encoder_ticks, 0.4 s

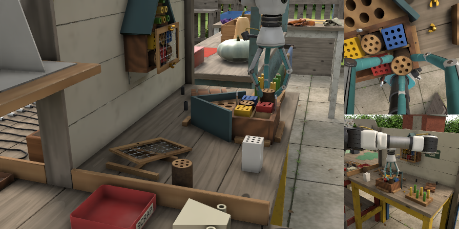R joints 80 82 -88 126 -96 85 26, 334 -311 962, -1 -1 -100, -95 -32 1, 39, tips 0 -25 199, 23 13 199, -22 13 199. Torso joints 421. Base. Camera 738 821 1310, -9 -94 -34, -99 10 -2
2963,2975,1041,3486,952,3014,2348,39,0,-25,199,23,13,199,-22,13,199,421,0,0,2048

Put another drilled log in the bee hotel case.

2949,2972,1033,3482,936,2997,2350,25,0,-10,196,3,1,192,-1,0,191,421,0,0,2048
